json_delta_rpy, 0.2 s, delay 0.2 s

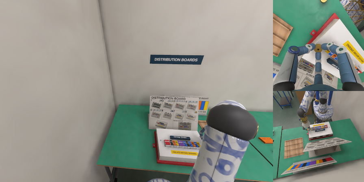R 420 -284 117, 1 0 -100, -20 98 0, 19, tips 0 -18 145, 15 9 145, -15 8 145. Base. Camera 30 158 720, 86 6 -51, 7 -100 0

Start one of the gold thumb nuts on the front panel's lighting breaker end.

{"arm": {"position": {"x": 0.8, "y": 1.8, "z": 0.3}, "rotation": {"roll": -0.1, "pitch": 0.0, "yaw": 3.2}, "grip": 0.03}}
